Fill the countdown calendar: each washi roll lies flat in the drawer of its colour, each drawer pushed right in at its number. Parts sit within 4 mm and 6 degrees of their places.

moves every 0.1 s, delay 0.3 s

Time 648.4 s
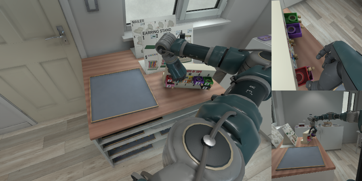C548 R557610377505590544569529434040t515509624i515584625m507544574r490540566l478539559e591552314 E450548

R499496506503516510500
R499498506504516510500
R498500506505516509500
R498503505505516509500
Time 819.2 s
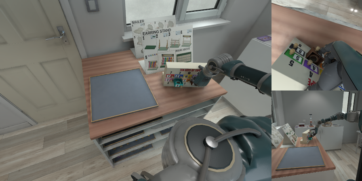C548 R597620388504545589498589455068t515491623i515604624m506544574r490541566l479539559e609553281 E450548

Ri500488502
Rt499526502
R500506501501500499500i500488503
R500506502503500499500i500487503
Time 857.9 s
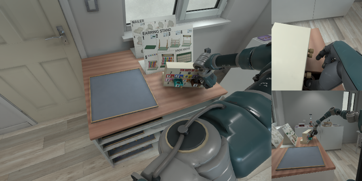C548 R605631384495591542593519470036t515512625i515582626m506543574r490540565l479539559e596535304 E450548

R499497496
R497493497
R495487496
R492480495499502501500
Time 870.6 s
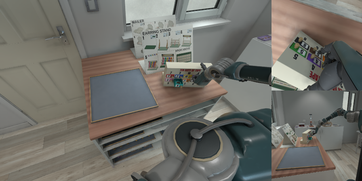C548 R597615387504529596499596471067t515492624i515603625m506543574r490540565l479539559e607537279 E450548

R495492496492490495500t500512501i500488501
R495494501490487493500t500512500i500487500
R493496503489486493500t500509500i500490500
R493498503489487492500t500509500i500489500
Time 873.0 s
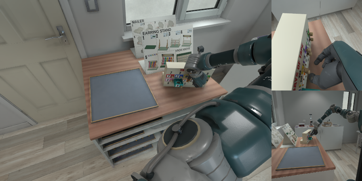C548 R588625383493582556594525476013t515527624i515566626m506544574r491540566l479539560e593527304 E450548

R497508499505492489500
R498505499504495493500
hold
hold
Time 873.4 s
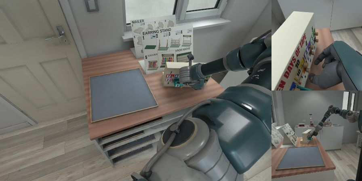C548 R587629383501579561599506491013t515527624i515566626m506544574r491540566l479539560e591530309 E450548

hold
hold
hold
hold
R500499499
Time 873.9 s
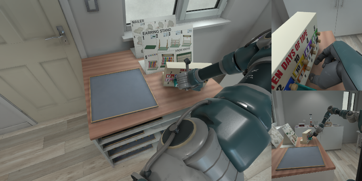C548 R586631383503577564600500496013t515527624i515566626m506544574r491540566l479539560e590532311 E450548

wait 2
R500500500
R500501502
R499502504
R499502506
R499502507
R499502507500500499500t500503500i500497500
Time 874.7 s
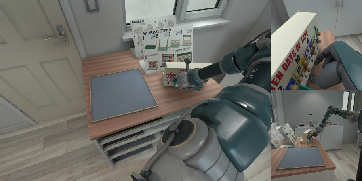C548 R587631384503577564600500496013t515527624i515566626m506544574r491540566l479539560e590532311 E450548

R499501505t500505500i501494500
R500501502
R500500500t500504500i501494500
Rt500504500i500494500
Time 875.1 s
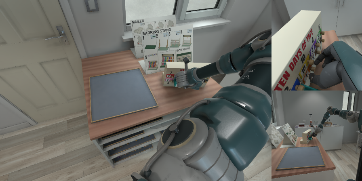C548 R586632387503577564600500496011t515528624i515565626m506544574r491540566l479539560e589534313 E450548

Rt500504500i500494500
Rt500504500i500497500
Rt501509497i502489496m500500499r500500499l500500499
Rt502519493i504479491m500500497r500500497l500500497
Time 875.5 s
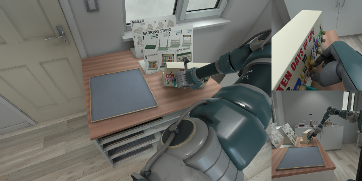C548 R587632387503577564600499496003t515533624i516558626m506544574r491540566l479539560e589534313 E450548

Rt503527488i506472485l501500497
Rm500500497r500500497
Rt503527488i506472486m500500497r500500497l501501498
Rm500500497l500500498
Rm500500497r499500497l500500498
Rm500500497r499500497l500500498
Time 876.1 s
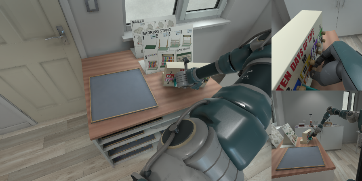C548 R587632387503577564600499496000t515535624i516555625m506544571r491540563l479539557e589534313 E450548

hold
Rm500500497r500501497l500501498
R499500499
R499501498
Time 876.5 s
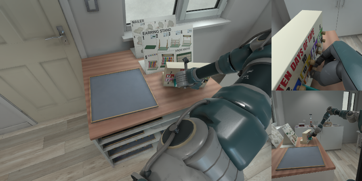C548 R587632387503577564600499496000t515536624i516555626m506544567r490540559l479540554e589534313 E450548

R499501496m500501498r500501499l500501499
R499501495
R499500493
R499500492r500502499
R500500492
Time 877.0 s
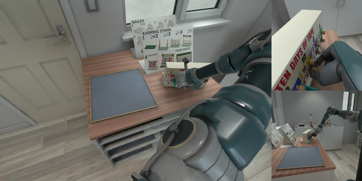C548 R586633387503577564600499496000t516536624i516555626m507545564r490541557l478541552e589534313 E450548

R500500492
R500500492
R499500492
R500499493
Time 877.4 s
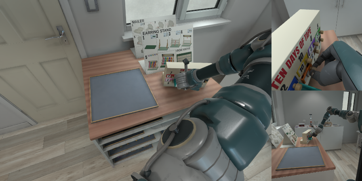C548 R586633385503577564600499496000t516536624i516555626m507545563r490543556l478542551e589534313 E450548

R500499493
R500499492
R500500492t501527488
R500500492
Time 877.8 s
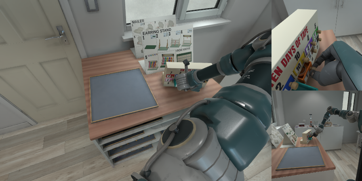C548 R586633383503577564600499496000t516535624i516555626m507545563r490543556l478542551e589533312 E450548

R500500493
hold
hold
R500500496
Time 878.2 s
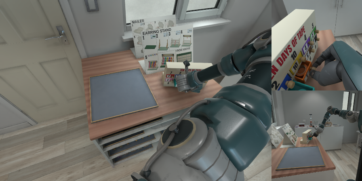C548 R586633381503577564600499496000t516535624i516555626m507545563r490543556l478542551e589532312 E450548

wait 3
R500499495
R500499494
R501500493
R501500493
R501499493
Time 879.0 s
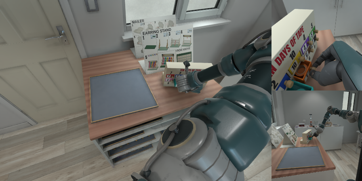C548 R586633380503577564600499496000t516535624i516555626m507545563r490543556l478542551e590532312 E450548

R500499493t500527488
R500499493
R501499493
R501499492
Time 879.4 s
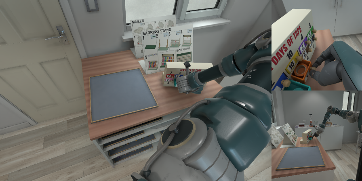C548 R586633379503577564600499496000t516535624i516555626m507545563r490543556l478542551e590531311 E450548

R501499492
R501499493
R501499494
R500499494
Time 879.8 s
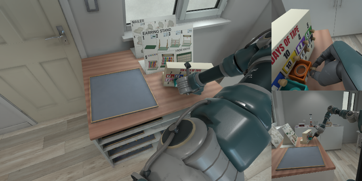C548 R586633377503577564600500496000t515536624i516555626m507545563r490543556l478542551e590531311 E450548

hold
hold
hold
Rt500514495i503485494
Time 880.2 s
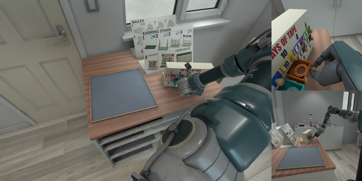C548 R586633376503577564600500496000t515536624i516555626m507545563r490543556l478542551e590530310 E450548

Rt501500500i500499500
Rt500499500i500501500
Rt499499500i499501500
Rt499499499i499502499
Rt499498499i499502499
Rt499492500i499509500m500498503r500498504l500499501
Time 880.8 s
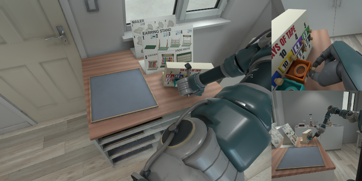C548 R586633375503577564600499496003t516533624i516557626m507545563r490543556l478542551e590530310 E450548

Rt500493500m500499504l501497503
Rt500497500m500499507r500498507l501498505
Rm500500506l500499503
Rm500500503l500500502
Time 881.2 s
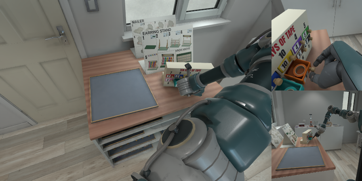C548 R586633375503577564600499496010t515528624i515563626m507544565r490542558l478541552e590530311 E450548

Rm500500502r500500502l500500502
R500498499m500500502r500500502e502501498
R500495498r500500502l501500502e503500496
R499490497m499500502
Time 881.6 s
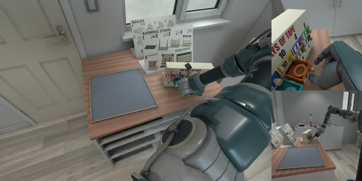C548 R586633375503577564600499496014t515527624i515567626m507543571r490540563l478539556e590530311 E450548

R499485496m499500502l500500502
R500484497498501502500l500500501
R502488500494502505500
R504492504491503507500t500495501i500505500
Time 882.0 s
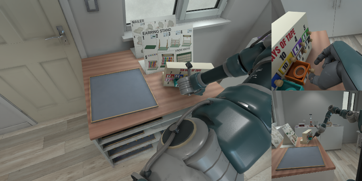C548 R586630375503577564600499496013t515527624i515567626m506543573r490540566l479539559e591529309 E450548

R505495507488504509500t500489501i500511500
R504496509487504510500t500486500i500514499
R504496509488504510500
R504497507490504508500
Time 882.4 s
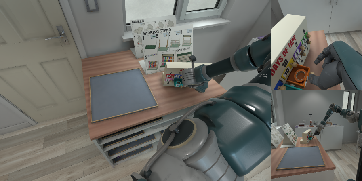C548 R588626375499583556599506492017t515524624i515569626m506543574r490540566l479539559e592524305 E450548

R502498504493503506500t500498500
R501499502496501503500
hold
hold
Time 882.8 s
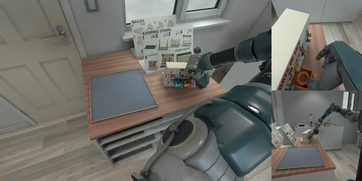C548 R589625378491590542597517484035t515512624i515582625m506543574r490540566l479539559e591522304 E450548

R499500499500500500500
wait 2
R499499499e504507499
Re509513495
Re512517492
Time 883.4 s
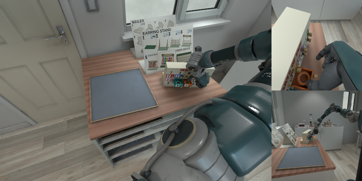C548 R589625379489591540597519483036t515512624i515582625m506543574r490540566l479539559e591523304 E450548

R500500498e512519492
Re511518492
Re510520493
Re509521494
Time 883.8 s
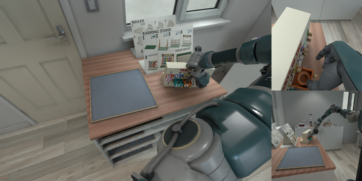C548 R589625379489591540597519483036t515512624i515582625m506543574r490540566l479539559e595527302 E450548

R499500499e508520494
Re507521495
Re507522494
Re506520494
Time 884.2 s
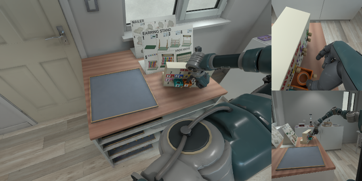C548 R589625379489591540597518484036t515512624i515582625m506543574r490540566l479539559e599535298 E450548

R500500499
hold
hold
R499504504
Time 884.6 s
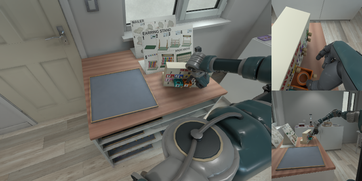C548 R589625379489591540597518484036t515512624i515582625m506543574r490540566l479539559e602543295 E450548

R500508508
R501511508e496506510
R503511505e497508508
R503511504
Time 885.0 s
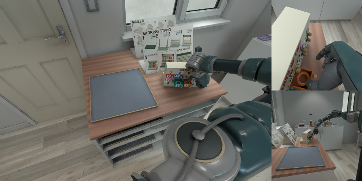C548 R590625379490591540597518483036t515512624i515582625m506543574r490540566l479539559e602544296 E450548

R503510503
R502507504
R501503504
R500500504
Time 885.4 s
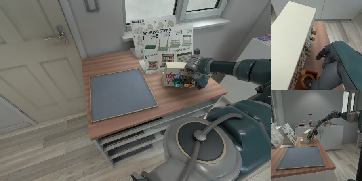C548 R591630382490591540597518483036t515512624i515582625m506543574r490540566l479539559e601546298 E450548

R499499504
R499499504
R499499504
hold
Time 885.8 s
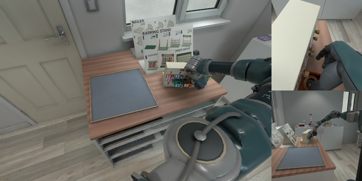C548 R592633384490591540597518483036t515512624i515582625m506543574r490540566l479539559e600546300 E450548

R499496499
R496490495
R494484492500501501500
R492481491500504502500
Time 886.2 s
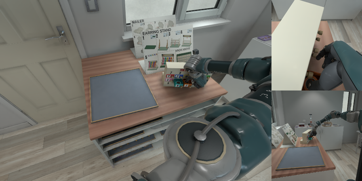C548 R592633386490591540597518484036t515512624i515582625m506543574r490540566l479539559e599547302 E450548

R492481492499509502500
R491483493498512503500
R492485494498513504500e499505503
R494489496499511504500
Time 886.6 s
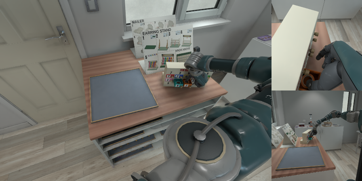C548 R590627383489591540596520481036t515512624i515582625m506543574r490540566l479539559e601545299 E450548

R496493497499507502500
R498497498499504501500
R499498499
R499499499500500500500
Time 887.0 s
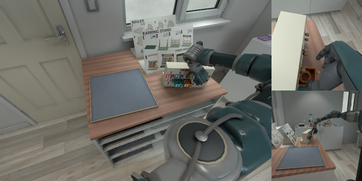C548 R587621381492591540590524465036t515512624i515582625m506543574r490540566l479539559e601546299 E450548

hold
R500500499
R501502500501497499500
R502505501501494498500
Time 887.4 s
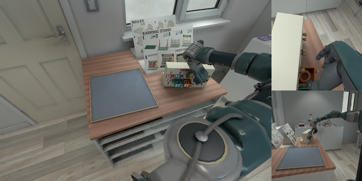C548 R587620381492592539589524461036t515512624i515582625m506543574r490540566l479539559e600546299 E450548

R503509502501490497500
R505513503502487496500
R505515504502487496500
R505515504501490497500
